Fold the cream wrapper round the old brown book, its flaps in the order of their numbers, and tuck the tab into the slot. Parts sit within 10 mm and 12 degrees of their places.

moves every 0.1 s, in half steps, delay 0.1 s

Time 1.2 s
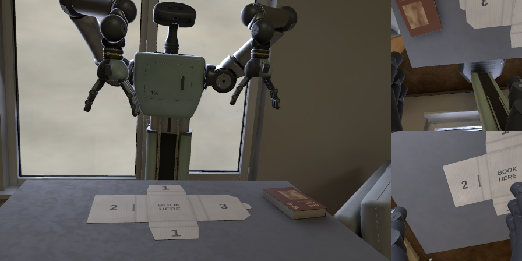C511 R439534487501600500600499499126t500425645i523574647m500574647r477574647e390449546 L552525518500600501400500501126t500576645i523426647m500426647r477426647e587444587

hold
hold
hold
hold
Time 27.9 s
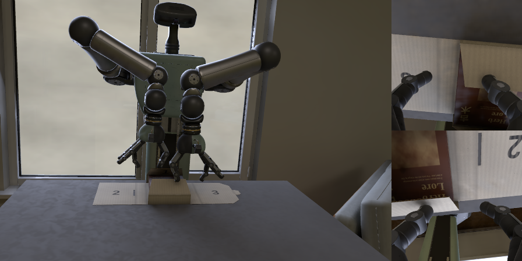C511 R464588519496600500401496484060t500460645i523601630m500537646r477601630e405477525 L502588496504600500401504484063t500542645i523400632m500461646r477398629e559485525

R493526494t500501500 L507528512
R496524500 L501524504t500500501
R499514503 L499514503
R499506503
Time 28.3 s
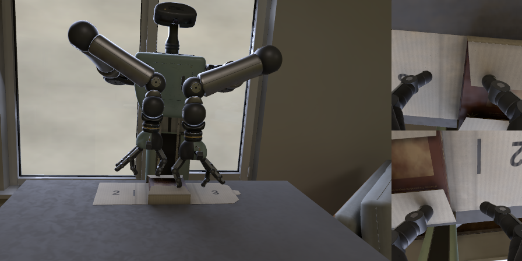C511 R463593517496600499401496484060t500460645i523601630m500537646r477601630e405480524 L503594499504600500401504484063t500542645i523400632m500461646r477398629e560488525

L501500502
hold
hold
hold
hold
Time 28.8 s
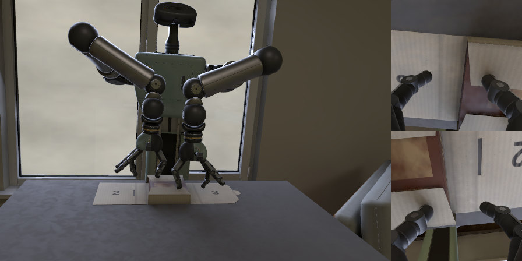C511 R463594517496600499401496484059t500460645i523601630m500537646r477601630e405481524 L503594499504600500401504484063t500542645i523400632m500461646r477398629e561489525

R498498501
hold
Lt500500499
R499500503
hold
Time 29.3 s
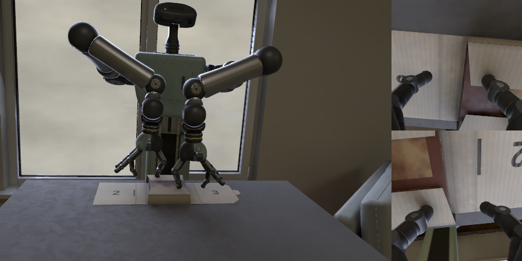C511 R463594517496600499401496484059t500460645i523601630m500537646r477601630e405481524 L503594499504600500401504484063t500542645i523400632m500461646r477398629e561489525

Rt500504500m500497500 L500498504503492497500
Rt500507500m500493500 L497494508509476495500
Rt500510500m500490500 L494492513514460497500
Rt500512500m500489500 L494494517517446500500
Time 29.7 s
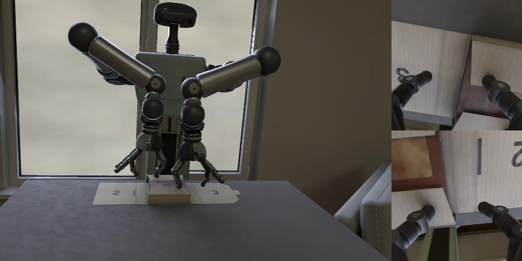C511 R463594517496600499401496484052t500464645i523601630m500533646r477601630e405481524 L503594500506600505404507472063t500542644i523400632m500461646r477398629e559489524

Rt500512500m500488500 L493496522519428506500t500499501
Rt500512500m500488500 L490498525522410513500
Rt500512500m500488500 L487502526519400521500e576546525
Rt500507500m500496500 L484504525512396527500e600552543
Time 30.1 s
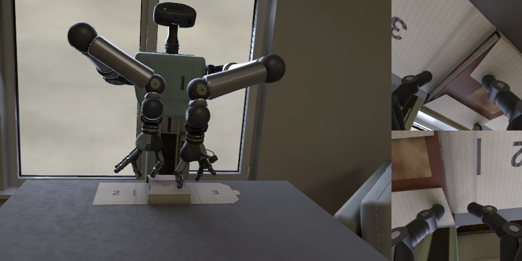C511 R463594517496600499401496484026t500477645i523601630m500520647r477601630e405481524 L500593505491598520435509424063t500542645i523400632m500461646r477398629e564495525

Rt500508497i500500499m500489496r500500499 L481502522504404528500
Rt500517493i500497502m500475488r500497502 L481504518497416525500
Rt500525488i500495504m500464479r500495504 L482504513493432520500
Rt500523488i500495504m500471481r500495504 L484504508490448514500
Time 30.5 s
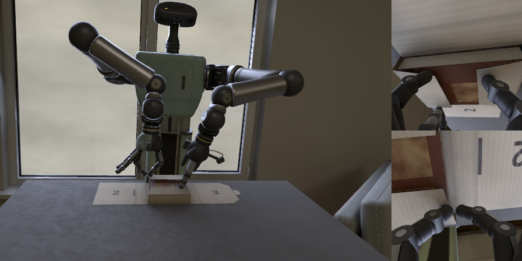C511 R463594517496600499401495484000t500489642i523597634m500502641r477597634e405481524 L496594508463593505496504400063t500542645i523400632m500461646r477398629e585506536

R484494497500510500500t500517491i500494504m500479487r500494504 L489506506490468514500
R459484494499530498500t500511495i500492505m500487493r500492505 L500506504493486520500m500499500
R439480487499550498500t500494503i500512490m500512506r500512490 L508506503495496526500
R429488476499566498500t500494502i500515488m500509505r500515488 L510506505495500526500t500500499
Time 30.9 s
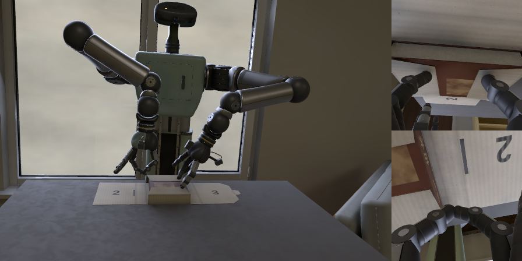C511 R458592516496600500400496499000t500490642i523585643m500502641r477585643e400480524 L494594509451586491517499401063t500541645i523400632m500460646r477398629e594512544

R425498466499578498500i500513490m500507503r500513490e429510516 L512508504495502526500
R426506462497582499500t500500499i500505496m500497499r500505496 L510508505496502523500
R429508460497582499500t500509496i500501499m500485493r500501499 L510508505497502520500m500499501
R430510462497582499500t500517492i500499501m500476486r500499501 L510508503497502516500
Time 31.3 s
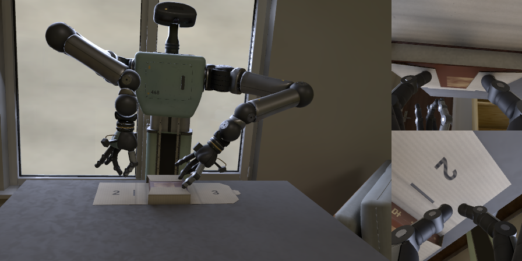C511 R442592508498600501416498555004t500486643i523595635m500507644r477595635e385482528 L496595509435575489517500402063t500541644i523400632m500460646r477398629e603517555

R430510462497582499500t500517492i500497502m500478486r500497502 L508508503497502510500
R435510463497582497500t500509496i500493504m500488493r500493504
R442514466497572499500t500492503i500506495m500512505r500506495e463516516 Lt500501501
R453518473497552499500i500512491m500511505r500512491 Le498496494
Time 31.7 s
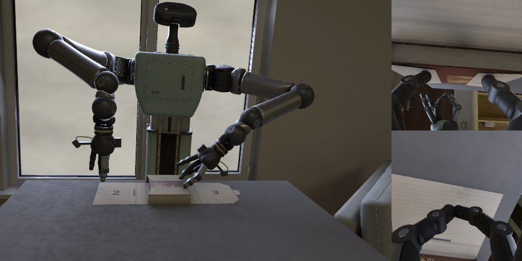C511 R427595500500600500464500593000t500490642i523590639m500503642r477590639e372488532 L497595509430570488517500401064t500541644i523400632m500459647r477398629e606519560

R470524482498532501500t500495502i500509494m500506503r500509494
R487534494t500504498i500500499m500492496r500500499
R498534501500502500500t500513494i500496503m500480489r500496503
R501524502t500517492i500494505m500475486r500494505 Lm500501500
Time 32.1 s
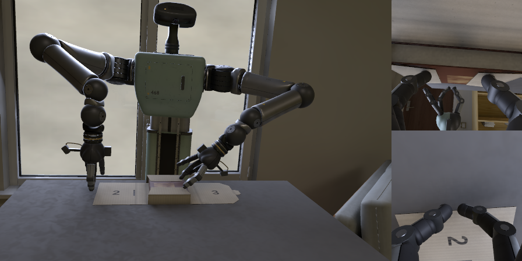C511 R421601497500600500484500599001t500487643i523598633m500506643r477598633e369492533 L497595509430570488517500401064t500541645i523400632m500460647r477398629e606518560

R500512500t500513494i500493505m500483490r500493505
Rt500506497m500492496
Rt500499500i500493504m500501501r500493504 Lt500501500
Rt500494502i500493504m500508504r500493504
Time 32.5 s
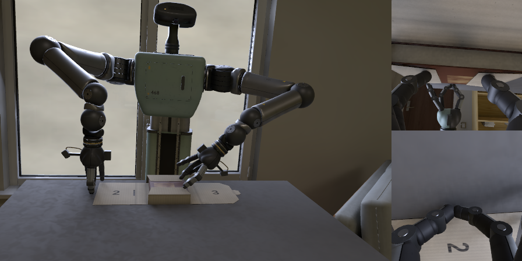C511 R421604496500600500484500599000t500489642i523590639m500502642r477590639e369494533 L497595509430570488517500401064t500541645i523400632m500460647r477398629e606518560

Ri500493504r500493504
R499500503i500497502r500497502 Lt500501500
R499502503t500503499i500502499m500493497r500502499
Rt500511495m500482490
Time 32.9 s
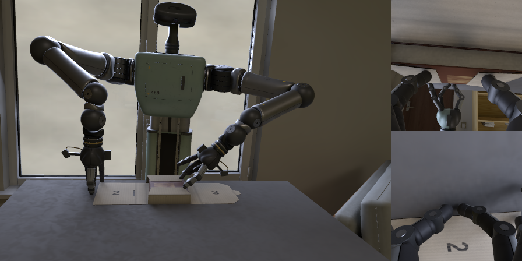C511 R421604497500600500484500599005t500486643i523584642m500509645r477584642e369494533 L497595510430570488517500401064t500542645i523400632m500460647r477398629e606518560

Rt500516492i500499500m500476485r500499500 Lm500500499
Rt500513494i500496502m500483489r500496502
Rt500511496i500495503m500485492r500495503
Ri500495503m500486493r500495503 Lt500502500m500501500
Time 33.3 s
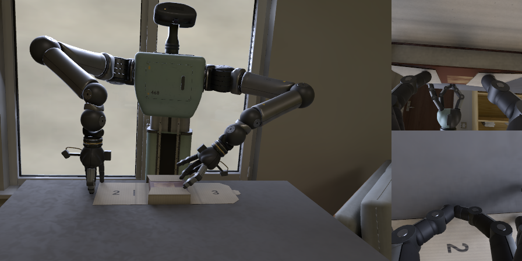C511 R421604497500600500484500599000t500490641i523584642m500502641r477584642e369494533 L497595509430570488517499401064t500541645i523400632m500460646r477398629e606518560

Rt500510496i500495502m500486493r500495502
R501502502t500509496i500497501m500487493r500497501
Rt500495503i500523485m500511504r500524483
Rr500527481 Lt500501501m500500501
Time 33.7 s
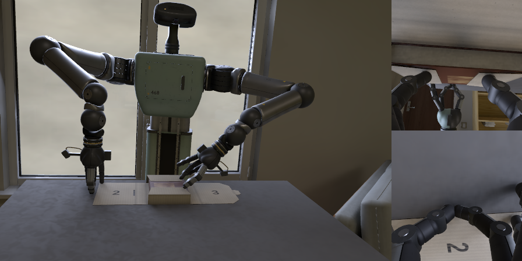C511 R421604497500600500484500599000t500490642i523579644m500503642r477580644e369494533 L497595510430570488517499401064t500542645i523400632m500460646r477398629e606518560

Rm500510504r500519486
R500504500t500495503r500506495
Rt500495503
R503506501t500494503r500499501
R509506501t500494504m500504503 Lt500501500
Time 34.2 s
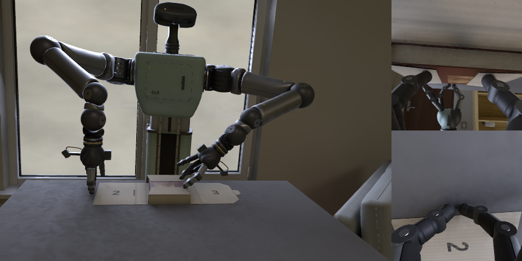C511 R421604497500600500484500599003t500489643i523602630m500510645r477604628e369494533 L497595510430570488517499401064t500542645i523400632m500460647r477398629e606518559

R513506501t500493504
R513506501
R511504502m500504502 L500508500500500500500
R508500503t500494503
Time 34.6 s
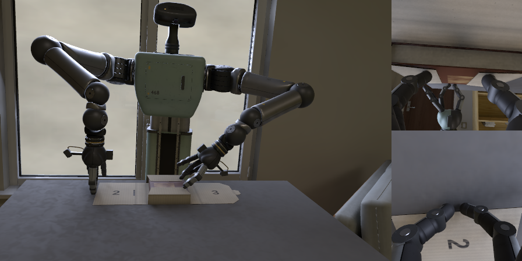C511 R423603496500600500484500599006t500488645i523602630m500511647r477603629e370494532 L497595510430570488517499401064t500542645i523400632m500460647r477398629e606518559

R503492503502500493500
R503482501503500480500
R503468501507500461500t500497501m500499499 Lt500502500
R503456501510500443500t500498500m500498499
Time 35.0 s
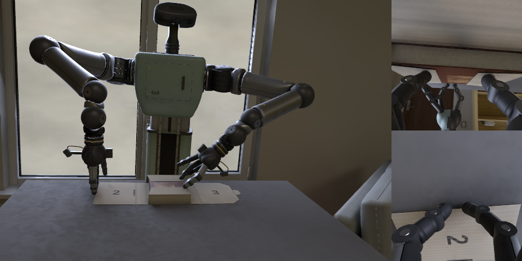C511 R423602497506600501484500599013t500484647i523602629m500515648r477603629e367494534 L497595509430570487517500401064t500541645i523400632m500460647r477398629e606519560

R510450503511498432500t500499499m500498499
R517444504511498427500t500500499 Lm500500501
R526444505512498431500t500501499e450536549 Lt500501500
R534452506510498441500t500502499e469532531
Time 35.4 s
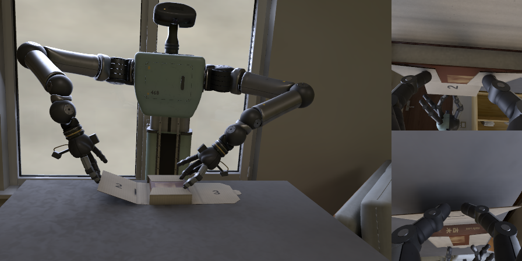C511 R425591497550586508484500599012t500483646i523602629m500513647r477603629e348500549 L497595509430570487517500402065t500543645i523400632m500460646r477398629e606519560

R541460508508500452500t500502499
R548468509506500466500t500502499 Lt500500499
R540476509503500480500t500502499
R519488506501500491500t500502499 Lt500499500
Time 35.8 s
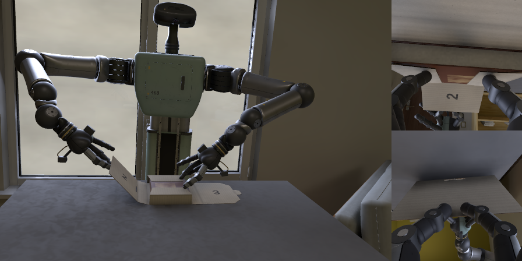C511 R434581498577562513484500599010t500485645i523602629m500512647r477603629e344506554 L497595509430570488517500402065t500543645i523400632m500460647r477398629e606519560

R505498502500500496500
hold
hold
R531504503t500501500
